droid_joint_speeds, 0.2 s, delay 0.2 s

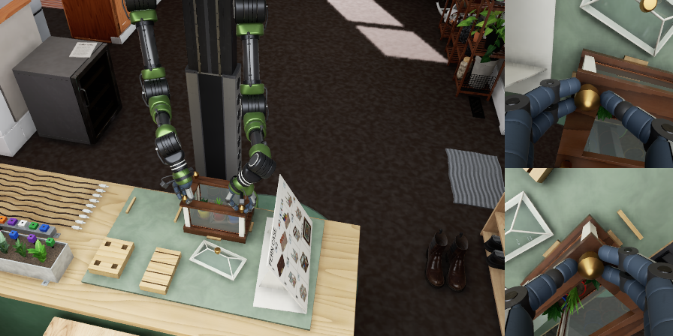R joints -28 27 70 17 -60 153, 607 96 1031, -1 0 -100, -62 -79 1, 21, tips 0 -20 145, 12 18 146, -12 19 147. L joints 18 25 73 40 -101 89, 606 318 1031, 0 0 -100, 17 -99 0, 20, tips 0 20 144, 12 -17 146, -12 -19 146. Torso joints 825. Base. Camera 1686 591 2301, -71 -15 -69, -22 97 1

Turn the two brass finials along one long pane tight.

[0.07, 0.44, -0.73, 0.42, -0.93, -1.77, 0.79, 0.000, -0.006, 0.000, 0.000, 0.007, 0.000, 0.000, 0.005, 0.000, -0.14, -0.31, 0.43, -0.76, 0.97, 1.78, 0.83, 0.000, 0.000, 0.000, 0.000, 0.000, 0.000, 0.000, 0.000, 0.000, 0.000, 0.000, 0.000, 0.00]
